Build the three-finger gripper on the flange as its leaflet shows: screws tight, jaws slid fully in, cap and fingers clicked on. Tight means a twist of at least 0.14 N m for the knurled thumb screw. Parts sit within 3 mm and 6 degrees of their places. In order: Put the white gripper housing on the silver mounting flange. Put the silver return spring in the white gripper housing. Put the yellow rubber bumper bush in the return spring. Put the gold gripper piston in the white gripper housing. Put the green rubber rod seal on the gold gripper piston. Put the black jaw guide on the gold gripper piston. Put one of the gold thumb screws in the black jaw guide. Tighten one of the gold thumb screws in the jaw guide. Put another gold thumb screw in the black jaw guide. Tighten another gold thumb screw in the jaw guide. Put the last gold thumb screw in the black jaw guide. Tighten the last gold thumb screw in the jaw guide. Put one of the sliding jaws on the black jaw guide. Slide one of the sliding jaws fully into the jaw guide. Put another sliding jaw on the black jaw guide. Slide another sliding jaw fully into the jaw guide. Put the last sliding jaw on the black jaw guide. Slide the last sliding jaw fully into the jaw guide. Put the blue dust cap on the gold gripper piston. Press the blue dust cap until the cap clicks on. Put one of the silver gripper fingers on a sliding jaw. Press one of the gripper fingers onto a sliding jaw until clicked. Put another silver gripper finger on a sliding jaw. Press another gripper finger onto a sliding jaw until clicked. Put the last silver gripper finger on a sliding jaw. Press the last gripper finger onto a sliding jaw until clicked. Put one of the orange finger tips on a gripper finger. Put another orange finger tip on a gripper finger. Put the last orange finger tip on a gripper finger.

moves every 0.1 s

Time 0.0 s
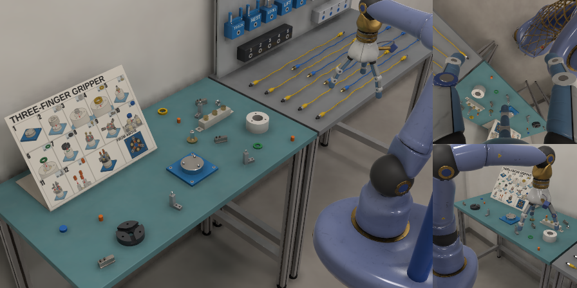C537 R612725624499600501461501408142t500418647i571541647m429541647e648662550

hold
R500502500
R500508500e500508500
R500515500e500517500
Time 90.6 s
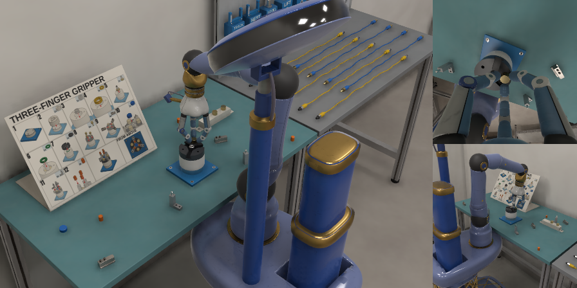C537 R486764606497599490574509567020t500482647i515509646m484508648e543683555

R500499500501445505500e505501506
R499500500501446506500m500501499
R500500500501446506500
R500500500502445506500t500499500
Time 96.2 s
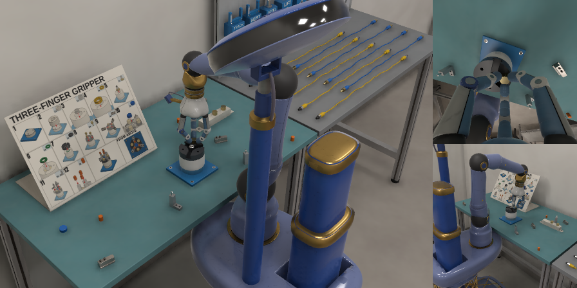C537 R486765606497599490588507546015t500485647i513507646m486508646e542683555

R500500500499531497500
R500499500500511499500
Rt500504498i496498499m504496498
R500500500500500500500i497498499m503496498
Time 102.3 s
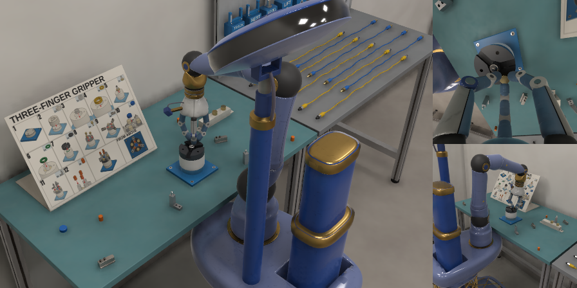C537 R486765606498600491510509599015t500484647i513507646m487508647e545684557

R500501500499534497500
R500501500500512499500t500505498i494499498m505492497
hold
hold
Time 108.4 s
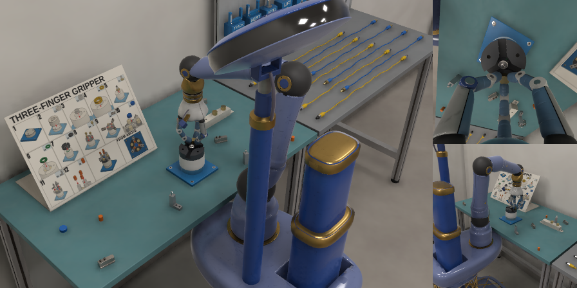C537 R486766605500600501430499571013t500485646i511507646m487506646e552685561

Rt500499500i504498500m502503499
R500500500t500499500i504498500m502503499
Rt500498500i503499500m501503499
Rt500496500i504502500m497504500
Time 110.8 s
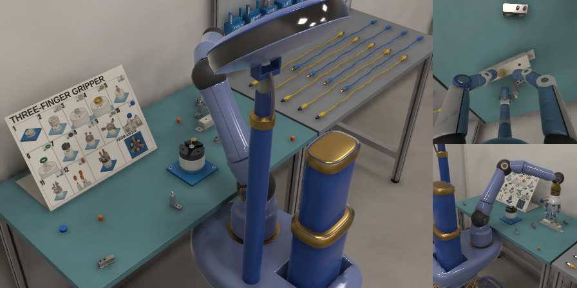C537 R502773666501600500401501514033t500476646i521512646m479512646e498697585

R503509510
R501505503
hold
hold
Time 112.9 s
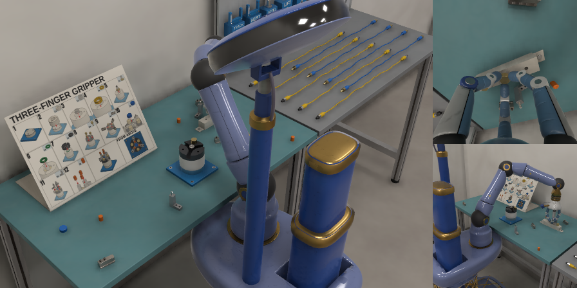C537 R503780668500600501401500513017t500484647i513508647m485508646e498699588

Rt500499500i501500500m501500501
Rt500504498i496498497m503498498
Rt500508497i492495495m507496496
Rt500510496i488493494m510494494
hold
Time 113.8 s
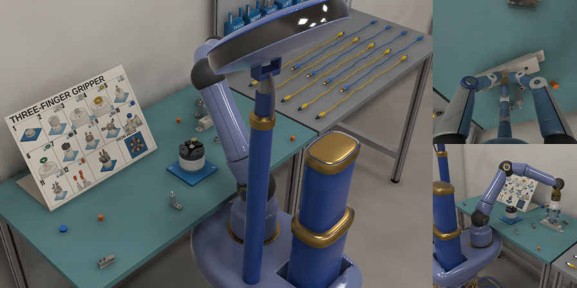C537 R503780668500600501401500513014t500485647i512508646m486508646e498699588

R500493500e498501499
R500485500
R500479500
R500475498500499500500
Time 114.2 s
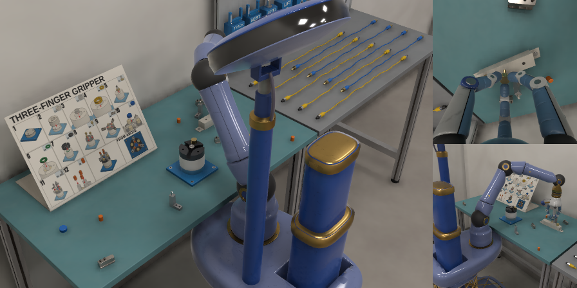C537 R503773668500600501401500513014t500485647i512507646m486508646e498698587

R498477490500493500500
R496480479500484500500
R494481464500472500500
R491481451499463499500
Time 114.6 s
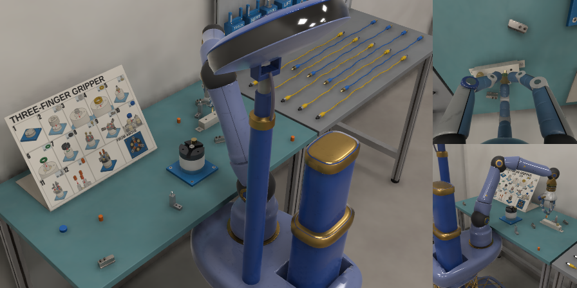C537 R500765656500600502402500482014t500485647i512507646m486508646e505691577

R490482442499457499500t500507496i492494496m508497496
R489484439499453500500t500508496i491494495m509496496
R489486438499452500500i490494495m510495495
R489487438499452499500t500508496
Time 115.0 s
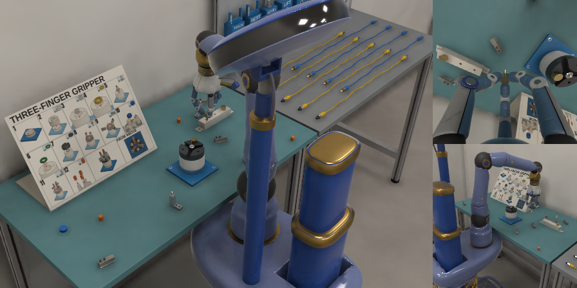C537 R496758630499600502436501423014t500486646i512508646m486508646e531683559

R489489437499451499500
R489490437498452500500e556508494
R489493440498454500500
R490497446498458500500
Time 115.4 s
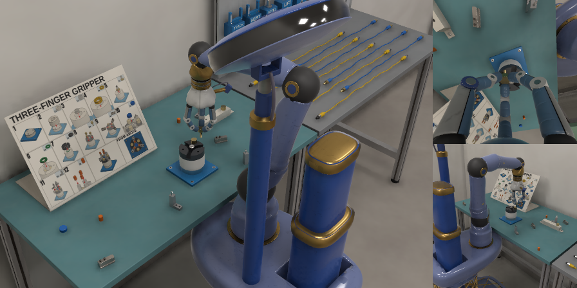C537 R491755604498600502501502400014t500486646i512508646m486508646e556686556

R493502459498469499500
R496505473499480500500
R497506486499489500500
R499505495t500506497i492494495m508497496
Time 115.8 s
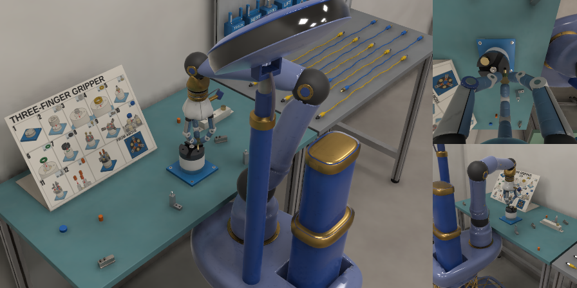C537 R489757593499600501527502404014t500486646i512508646m486508646e563688557

Ri493494496m507497497
Rt500505497m507498497
Ri493495496
hold
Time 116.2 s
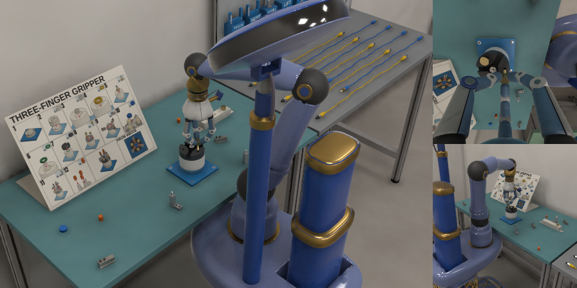C537 R489757594499600501527501404014t500485646i512507646m486509646e563688557

hold
R501502501499500501500
R501505501498500502500
R501507501
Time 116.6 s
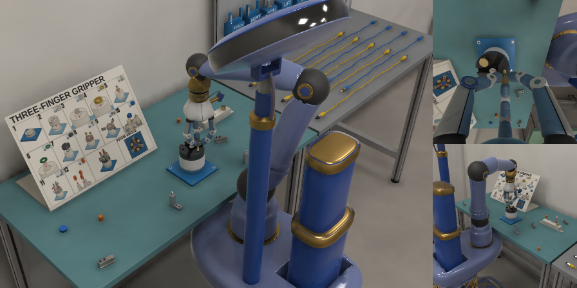C537 R490759594497600499527500404014t500486646i512507646m486509646e563689557

R500507500
R500505500t500507497i491495495m507496496
Rm508496496
hold
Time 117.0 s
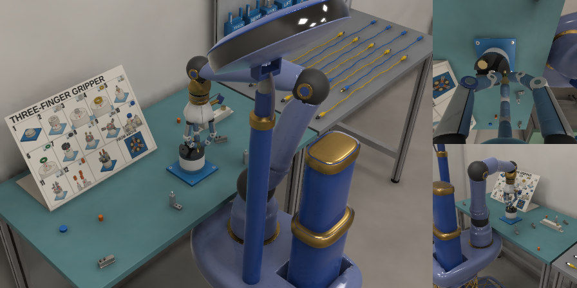C537 R490760594497600499527500404014t500486646i512508646m486508646e563689557

Ri491494495
R500501500
R500508500
R500514500
R500510500m509496496
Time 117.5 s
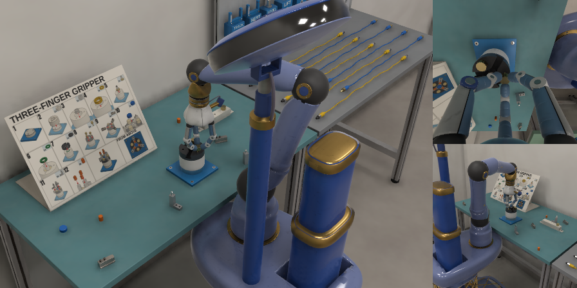C537 R490764594497600499527499404014t500486646i512508646m486508646e563688557

R500503500t500508497i490493495
hold
hold
R499501500501524499500t500507497i491495496m507497497
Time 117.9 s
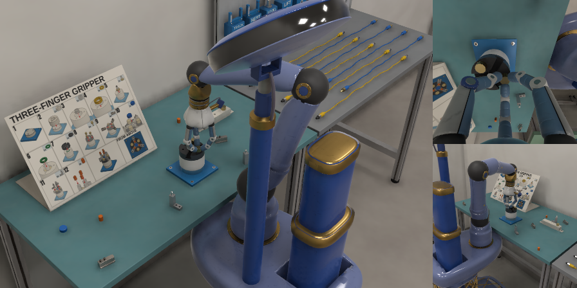C537 R490764594497600499523500403014t500486646i512507646m486509646e563688557

R499502499501548497500t500506497i492495496m506498497
R499502499500557498500t500505498i493496496m505497498
R499501500500558499500t500505498
R499501500500559500500i493497497m503497499
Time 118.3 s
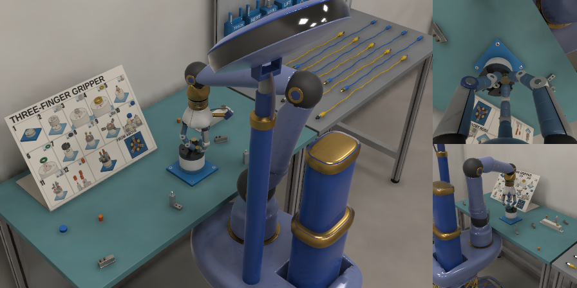C537 R490764594499600501443500418015t500486646i513507646m487509646e557686551

R499501500500558500500t500504498
R499501500500558500500i493498497
R499502500500558500500
R499501500500558501500
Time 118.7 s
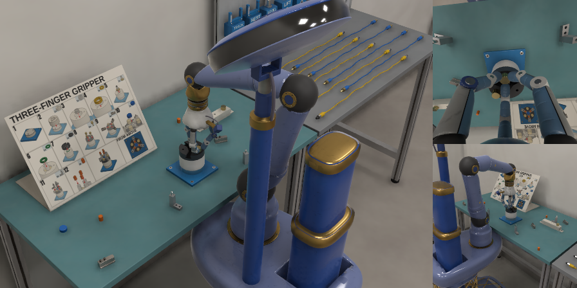C537 R490764594499600501400499491015t500485646i513507646m487509646e554686545

R499501501500559500500
R499501501499559500500
R499501501500558500500m503498499
R500501501500558500500
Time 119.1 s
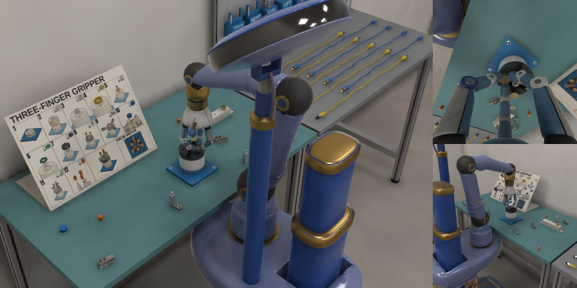C537 R490764594500600501429499570015t500485646i513507646m486508646e550685541

R500501501500558500500
R500501501500558500500
R500501501500558500500
R500501501500558500500
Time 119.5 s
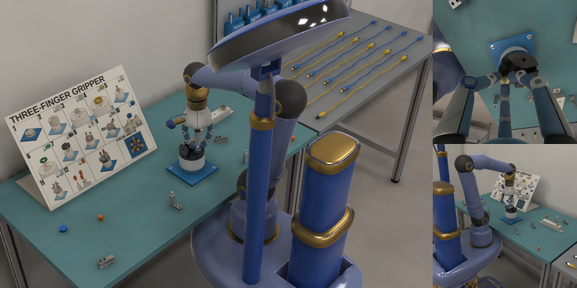C537 R489764594500600501507499600015t500485646i513507646m486508646e546685538

R500501500500558500500
R500501500500558500500
R500501500500559500500
R501501500501559500500
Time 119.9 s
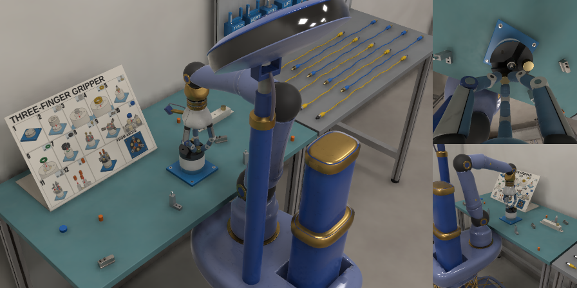C537 R489764594500600501581499559015t500485646i513507646m486509646e542685534

R501501500501558500500i494499498
R500501500500558500500
R500501500500554500500
R500501500500534500500
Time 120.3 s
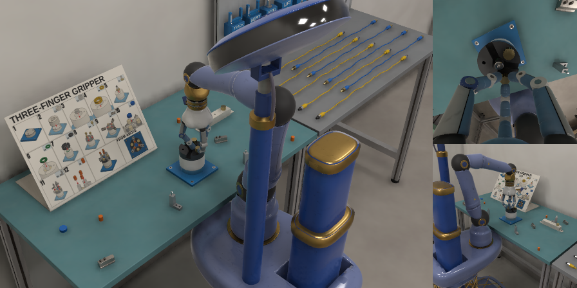C537 R490764594500600501599500483015t500485646i513508646m486509646e538685531

R500501499500513500500
hold
hold
R500500500t500503499i495499498m502498499
R500499500500496500500t500501500i498500500m501499500
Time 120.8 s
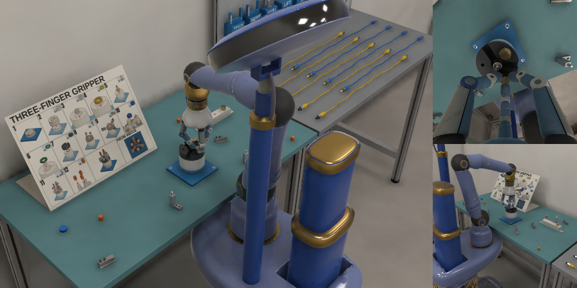C537 R490764594500600501598500478015t500485646i513508646m486509646e538686530

R500499499500477500500t500499500i501500500m499500500
R501498499501456500500t500499500i501501500m499501500
R501499500501447501500t500498500i501500500
R500499500501445501500m499501500
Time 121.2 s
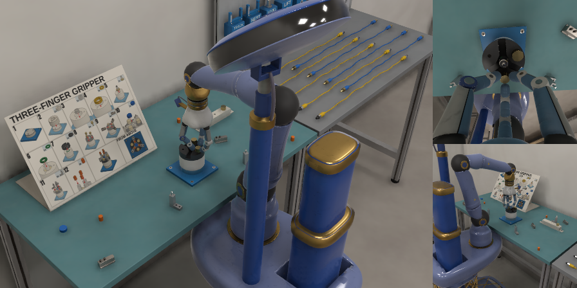C537 R490764594499600502595500532018t500483646i514509647m485509646e541686532

R500500500501445500500i501500500m501500500
R500500500501445499500i501500500m500499500
R500500500501445500500t500499500i502500500e513500509
R500500500502445500500m499500500
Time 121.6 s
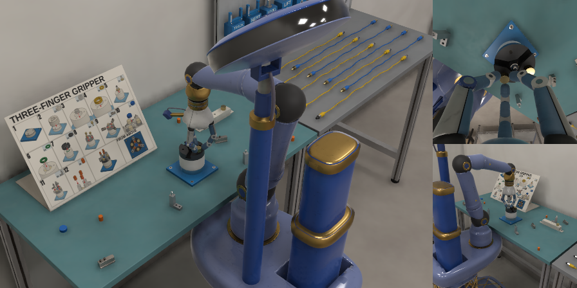C537 R490764594498600503540498592019t500483646i515509647m485509646e546685535

R500500500502446500500
R500500500502446499500
R500500500502445499500
R500500500502444499500
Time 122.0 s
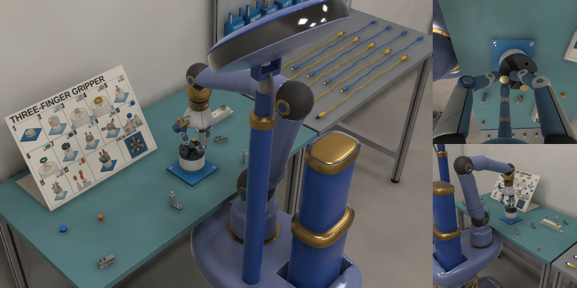C537 R490764594497600504461495592021t500482646i516509647m484509646e551686538

R500500500502445499500
R500500500503446499500
R500500500503445499500
R500500500503445498500
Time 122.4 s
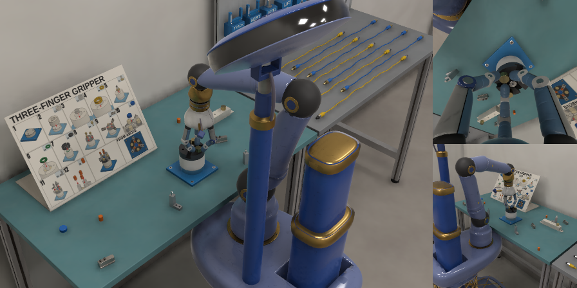C537 R489764594495600505406493532021t500482646i516509647m484509646e556687542

R500500500503445498500e513503514
R501500500503446498500
R501500500503445498500
R500500500504445498500
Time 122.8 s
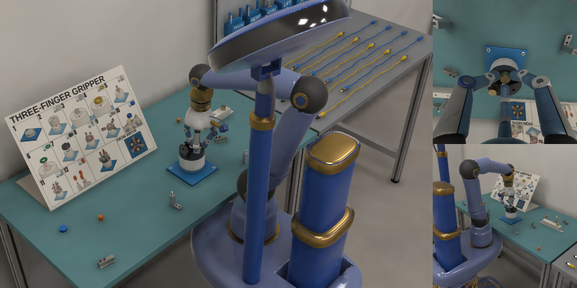C537 R490764594494600505408496462021t500482646i516509647m484509646e561688548

R500500500504445498500
R500500500504446498500
R500500500504446497500
R500500500504445497500e514507524
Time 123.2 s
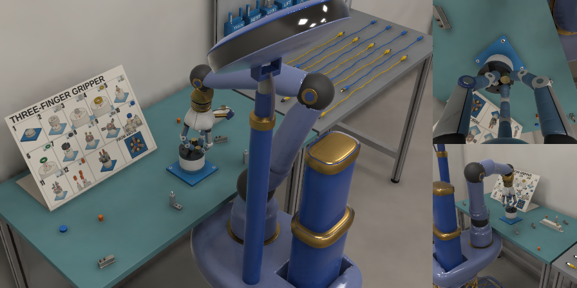C537 R490764594493600506475504403021t500482646i516509647m484509646e566690555

R500499500504445498500
R500500500504446497500
R500500499505446497500
R500500500505449497500t500502500i497499500m502499500
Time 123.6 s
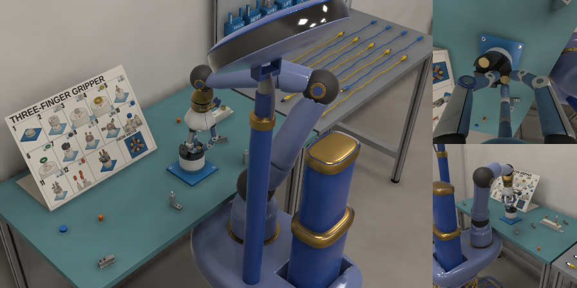C537 R489764593492599507555510417021t500482646i516509647m484509646e572694566

R501502500503468498500t500505500i495497500m504497500
R500503500
R500502500500499500500t500502500i497498500m502499500
R500501500499504501500t500503498i495497497m504498498
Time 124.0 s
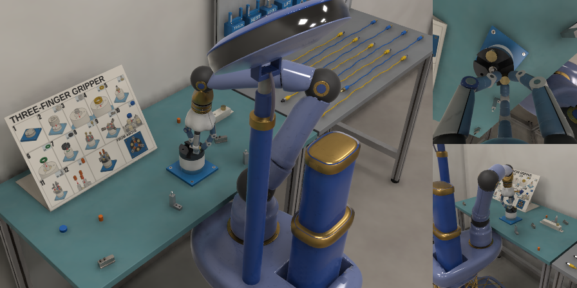C537 R490765594492599507576511436016t500484647i514508648m486508647e573696571

R500501500498523502500t500504497i494497496m505497497
R500501500497544503500
R500501500496554504500t500504498
R500500500496555504500
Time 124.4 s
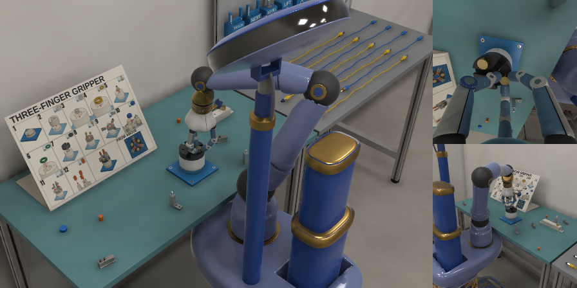C537 R490765594491599507532510406015t500485646i513507646m487508646e571693562

R500500500496555504500
R499500500496554504500e489493480
R499500500495554504500
R499500500495555504500
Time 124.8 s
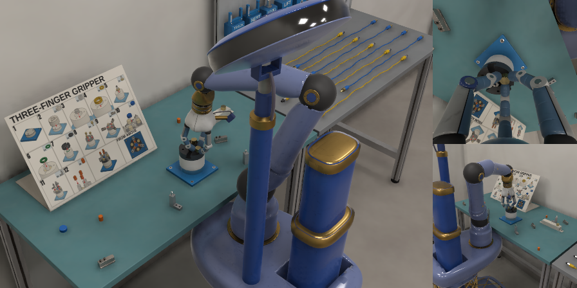C537 R490765594491599508452502412015t500485646i514507646m487508646e566690552

R500500500496555504500
R500500500496554504500
R500500500496555504500
R500500501496555504500
